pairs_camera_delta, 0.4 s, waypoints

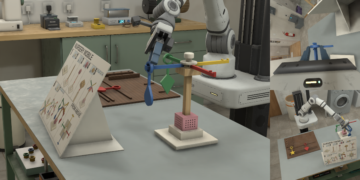R 50 -76 1321, -23 79 -56, -30 49 82, 34. Base. Camera 1338, 1 -96 -27

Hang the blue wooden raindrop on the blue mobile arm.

position x=+0 y=+9 z=+2 rotation rx=+0.1 ry=-0.1 rz=-0.1 grip=-10 | base forward=+0 left=+0 turn_left=+0.0
